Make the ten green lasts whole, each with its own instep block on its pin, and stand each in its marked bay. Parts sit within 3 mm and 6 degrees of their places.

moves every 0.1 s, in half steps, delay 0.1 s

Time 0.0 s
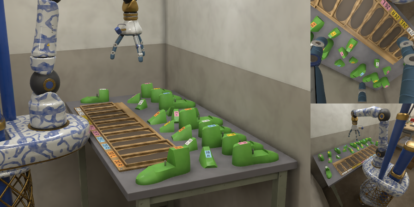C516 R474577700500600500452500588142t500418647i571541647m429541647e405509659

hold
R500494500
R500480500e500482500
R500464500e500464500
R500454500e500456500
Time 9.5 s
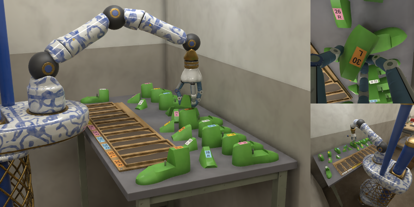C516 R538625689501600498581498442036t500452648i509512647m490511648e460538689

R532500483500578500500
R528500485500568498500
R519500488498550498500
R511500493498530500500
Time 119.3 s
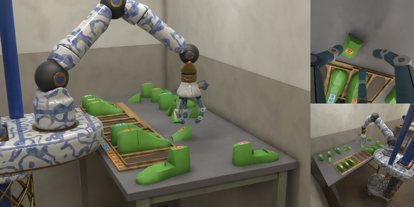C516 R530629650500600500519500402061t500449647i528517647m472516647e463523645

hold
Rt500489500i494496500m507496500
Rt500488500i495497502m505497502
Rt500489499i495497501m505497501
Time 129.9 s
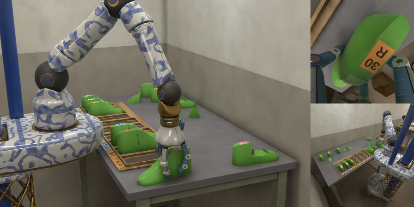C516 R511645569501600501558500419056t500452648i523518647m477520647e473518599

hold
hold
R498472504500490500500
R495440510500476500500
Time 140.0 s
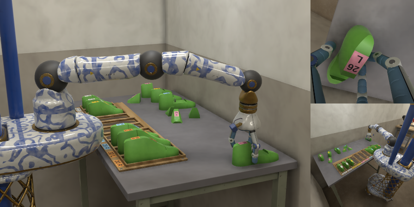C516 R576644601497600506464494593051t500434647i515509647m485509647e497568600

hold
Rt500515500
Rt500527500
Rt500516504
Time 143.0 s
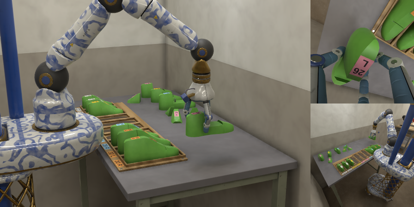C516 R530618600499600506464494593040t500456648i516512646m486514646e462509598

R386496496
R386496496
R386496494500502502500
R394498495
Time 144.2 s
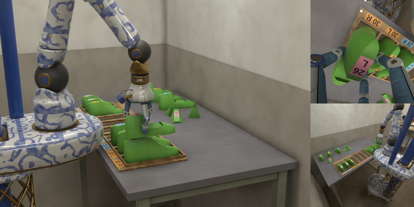C516 R486618598498600506465494594040t500456648i516512646m486514646e434496601

hold
B500501500
B500506500
B500512500
B500518500
B500523500
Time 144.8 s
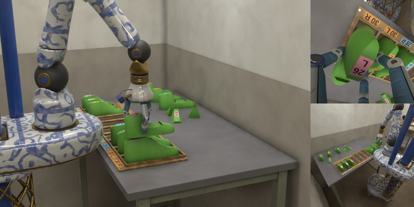C516 R485618601498600506465494594040t500456648i516512646m486514646e432496605

B500529500
B500534500
B500539500
B500543500
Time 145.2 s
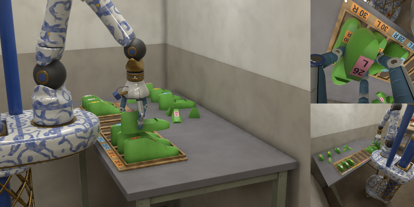C516 R480618613498600506465494594040t500456648i516512646m486514646e427496619

B500547500
B500550500
B500552500
B500553500
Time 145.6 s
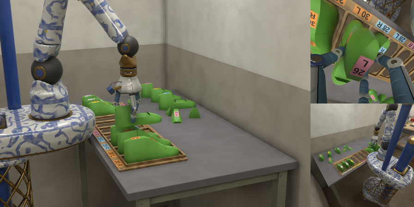C516 R474618630498600506465494594040t500456648i516512646m486514646e421496633

B500555500
B500555500
B500555500
B500554500
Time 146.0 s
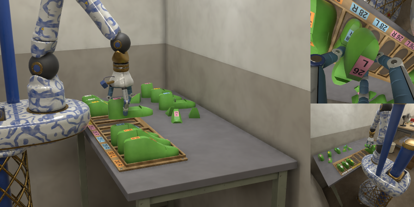C516 R464618655498600506465494594040t500456648i516512646m486514646e411496661

B500552499
B500549499
B500546500
B500543501
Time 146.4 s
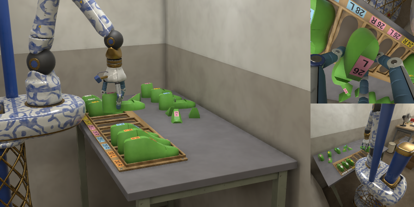C516 R457618673498600506465494594040t500456648i516512646m486514646e405496676

B500539500
B500534500
B500528500
B500523500
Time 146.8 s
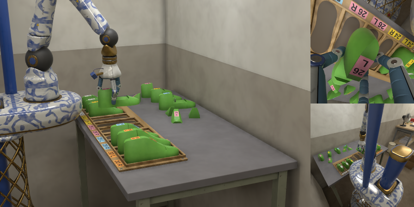C516 R450618690498600506465494594040t500456648i516512646m486514646e398496695

B500517500
B500511500
B500505500
hold
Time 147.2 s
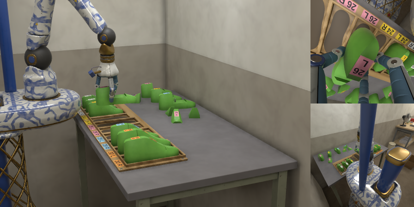C516 R448618696498600506465494594040t500456648i516512646m486514646e396496699

hold
R495534506
R491570511498498498500
R493586507
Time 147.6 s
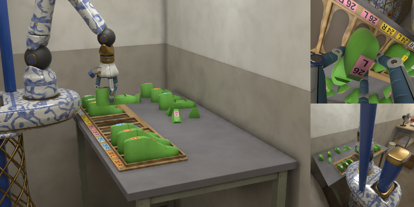C516 R447623697498600506465494594040t500456648i515512646m486514646e402497698

R496580502
R498562500
R500540500
R500524500
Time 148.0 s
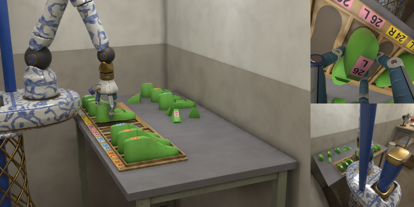C516 R447638697498600505464494593040t500456648i515512646m486514646e413502696

R498518500
R500512500
R500508502
hold
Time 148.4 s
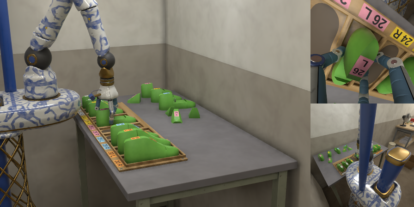C516 R447643697499600505464495593040t500456648i515512646m486514646e418505695

hold
hold
Rt500486499i507504499m493504499
Rt500478498
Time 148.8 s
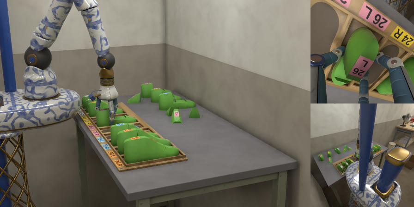C516 R447643698499600505464495593040t500455648i515512646m486514646e418505695

Rt500477497i507504498m493504498
R500502500t500492499i509505500m490505500
Rt500508500i507503501m492502501
Rt500514501i505501502m494499502
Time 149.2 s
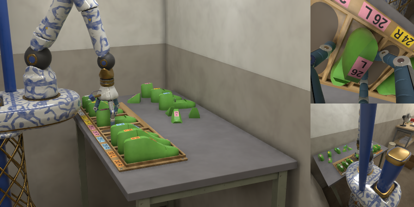C516 R447643698499600505464495593067t500438646i526517645m475519645e419505695

Rt500511500
Rt500506500i501499501m499498501
Rt500504500i500499500
Rt500502500
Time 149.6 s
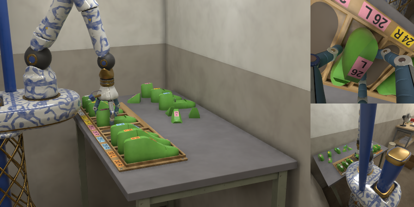C516 R447643698499600505464495593062t500449646i528517647m472517647e419505695

hold
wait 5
R500470500
R500436500
R498416500
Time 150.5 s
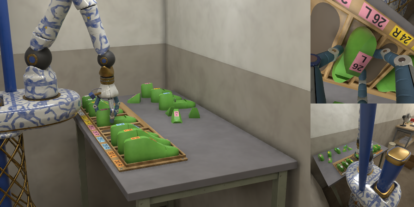C516 R447637698499600505464495593061t500450646i528517646m472517647e412502696

R500414502
R505442513500502500500
R509476529500504500500
R516496558500508502500
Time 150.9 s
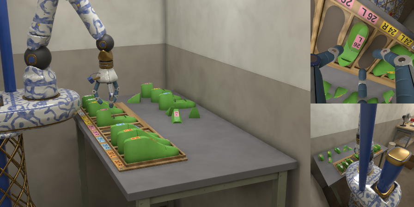C516 R447624701500600505466495594061t500450646i528516646m472517647e400497700

R523500583500512502500
R527500601498514500500
R528500610498514500500
R530500614500514500500
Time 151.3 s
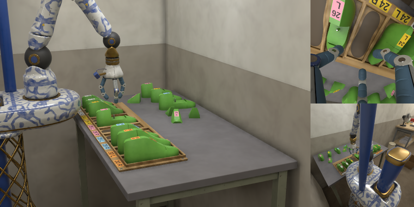C516 R452624718500600503474497596061t500450646i528516646m472517647e403498704

R530500614500514500500
R530500612500516498500
R530500612500516498500
R530500612500514500500
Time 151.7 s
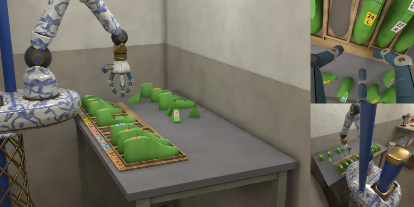C516 R460624745500600502486498599061t500450646i528516646m472517647e412503717

R530500612500514500500
R530500612500514500500
R530500612500516500500
R530502612500516498500
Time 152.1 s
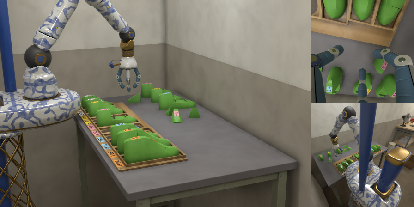C516 R466624770500600501497499600061t500450646i528516646m472517647e419510730

R528502610500514498500
R527504603500514500500
R524508591500512500500
R519512566500508498500
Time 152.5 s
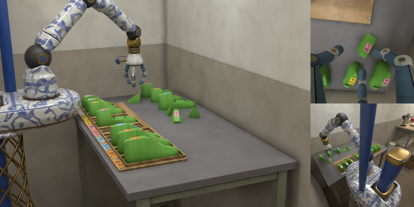C516 R472625792499600499507501600061t500450646i528516646m472517647e424521743

R512512539502504498500
R506508517
hold
hold
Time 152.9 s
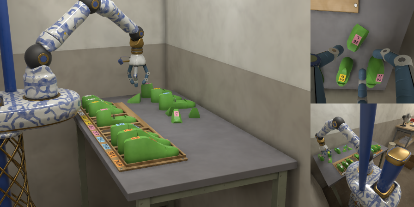C516 R474627798500600500509500600061t500450646i528516646m472517647e426525747

hold
hold
Rt500488500i492495500m508495500
Rt500487500i493496502m507496502
Ri493496502m507496502
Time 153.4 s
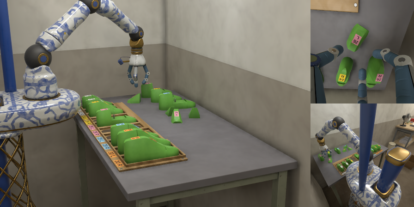C516 R474627797500600500509500600060t500444647i525514647m476515647e426525746

Ri493496501m507495501
Ri491495499m509494499
Ri490494498m510494498
Rm507496498
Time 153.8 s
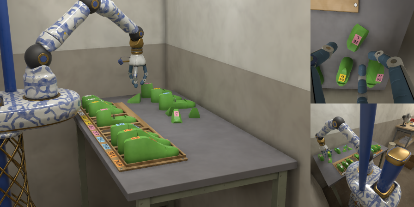C516 R474627797500600500509500600050t500437646i516509648m485509648e426525746

hold
hold
R500536498498502500500t500499500
R500572498498504500500
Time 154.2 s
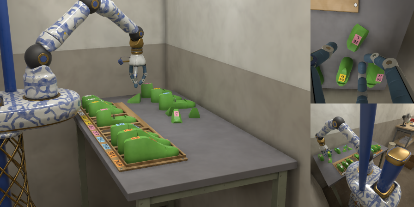C516 R474627797500600500509500600042t500437646i510506646m490506647e427526747

R500584500
R500574500
R498554498
R498534496
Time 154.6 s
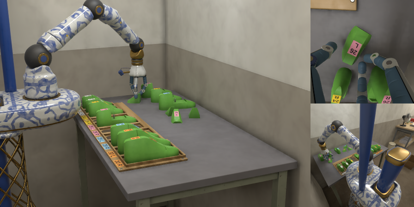C516 R474644797500600499511501599042t500436646i510506646m490506647e430534751

R500516496
R500504498
hold
hold
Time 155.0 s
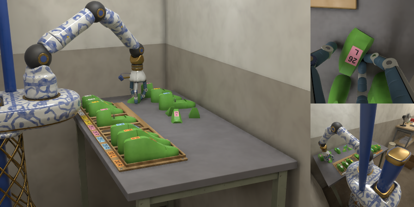C516 R474647797500600499511501599042t500436646i510506646m490506647e431535751

hold
Rt500515500
Rt500519500
Rt500509503
Rt500515500
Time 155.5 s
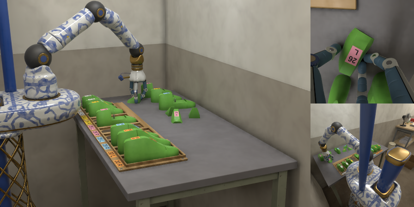C516 R474647797500600499511500599034t500450647i510506646m490506647e431534751

Rt500518498
Rt500519497i500498501m500498500
Rt500516497i500494500m499494499
Ri500489499m499490498
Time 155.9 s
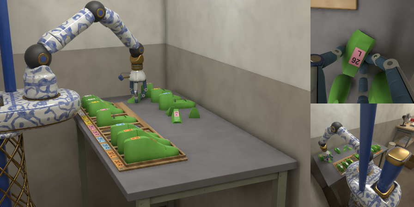C516 R474647797500600500511500599033t500455648i510510648m490510647e431534751

Ri498488497m501489497
Ri497488495m502488496
hold
hold
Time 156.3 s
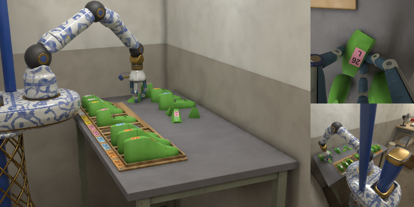C516 R474647797500600500511500599033t500454648i510509647m490509647e431534751

R498472486500510502500
R495440467500524500500
R490410439500544500500
R485398414500562500500
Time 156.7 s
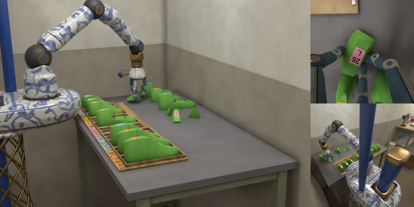C516 R473639792500600500523500597032t500454648i509509647m490508647e426525746

R481418395498576500500
R478452383498582500500
R479478379498586500500
R479492377498588500500
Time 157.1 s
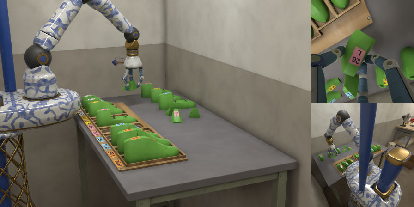C516 R469625769501600500572499570032t500454648i509509646m490508647e416509734

R479498379498586500500
R479498379498586502500
R479498379498586502500
R479498377498586500500
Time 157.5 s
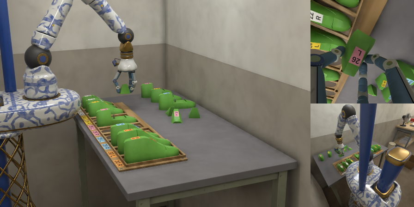C516 R464624743501600500599499512032t500454648i509509646m490508647e410503725

R477498379496586500500
R479498379496586500500
R479498379496584500500
R479498381498584500500
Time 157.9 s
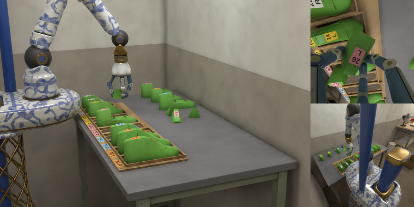C516 R459624717501600498586499449032t500454648i509509646m490508647e406500718

R480498389498578500500e502498484
R483500400496570500500e507502491
R488500428496552502500
R493500455498532502500
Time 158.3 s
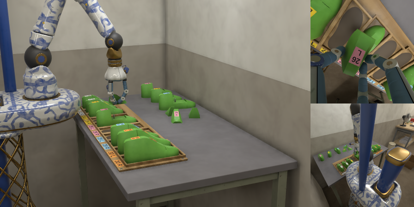C516 R455624697500600498551498414032t500454648i509509646m490508647e406500715

R496500479498514500500
hold
R500498500
hold
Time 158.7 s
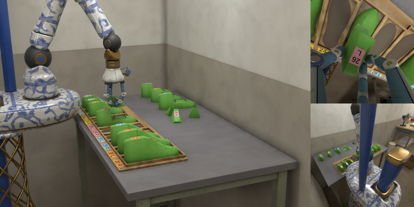C516 R454624691499600497537498407032t500454648i509509646m490508647e407500714

R502502500
R504516504500498496500
R505532509501498492500
R503536506
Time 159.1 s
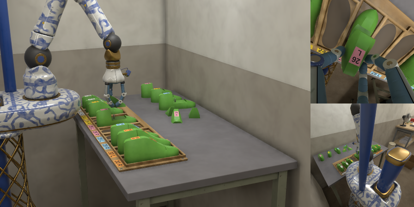C516 R455627691501600497538497407032t500454648i509509646m490508647e409501714

R500530502
R498518500
hold
hold
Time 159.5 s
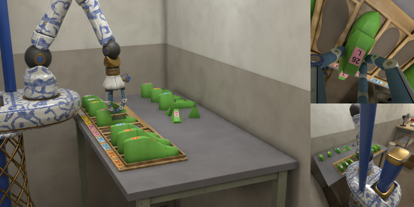C516 R455632692503600497538496407032t500454648i509509646m490508647e413503714

hold
R498506500504500496500
R496512500507500495500
R496514498
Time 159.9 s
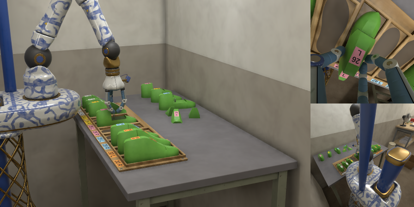C516 R455633692504600499538498407032t500454648i509509646m490508647e413503712

R498516498
R500520500
R500520500
R500516500
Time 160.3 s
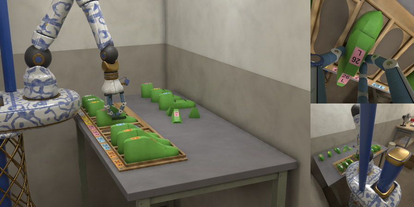C516 R454637692505600500538498407032t500454648i509509646m490508647e417504711

R498512502
hold
R500500500
hold
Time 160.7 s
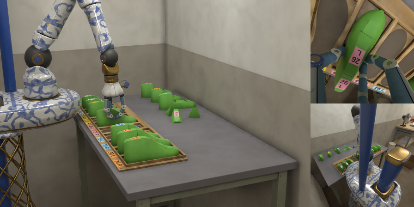C516 R454639692505600500538498407032t500454648i509508646m490508647e418505711

hold
Rt500501500i505503500m495503500
Rt500501500
Rt500501500i505502499m495502499
Ri505502499m494501499
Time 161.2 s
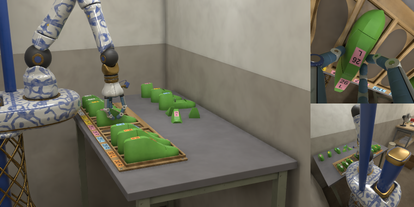C516 R454639692505600500538498407038t500454648i513511646m486511646e418505711

Ri506501499m494501499
Ri505502501m493502501
Rt500501500i502501501m499501501
Rt500500499m502500501
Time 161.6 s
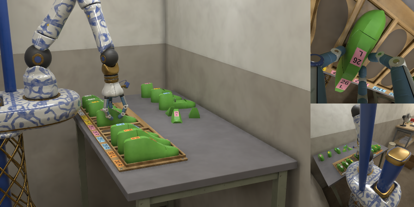C516 R454639692505600500538498407045t500454648i518513645m480512646e418505711

Rt500499500
Rt500499500
hold
Rt500501500
R502496500
R511468507500494500500
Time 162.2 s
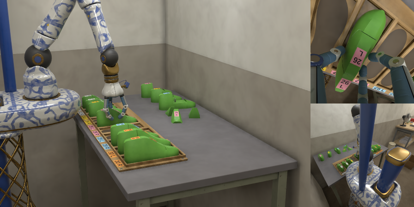C516 R454639692505600500538498407044t500453647i518513646m482512647e418505711

R526440517500484500500
R551434532500468500500i500499501m500499500
R573446546500456502500i500498501
R591468556500446502500m499499500
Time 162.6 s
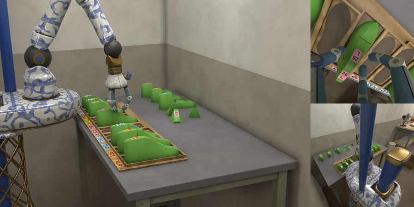C516 R462627697505600501553498415043t500454647i518512646m483512647e412502714

R598490563500442502500i500499500
R602500565500440502500
R602502565500438502500
R600502563500438500500
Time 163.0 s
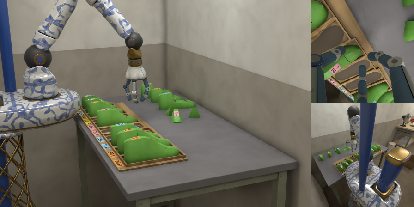C516 R483624710502600501584499446043t500454647i518511647m482511647e424510719

R600502563500438500500i501499500
R602506565500440500500
R600510563500440500500
R592520558500444498500
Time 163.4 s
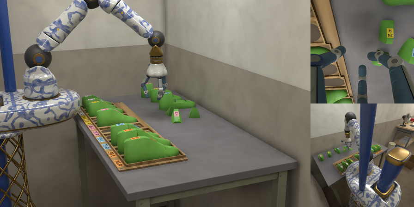C516 R505625724500600501599500488043t500454647i518510647m482511647e438523722

R583530551500450498500
R560532537500464498500
R538526524500478498500
R517514510500488498500
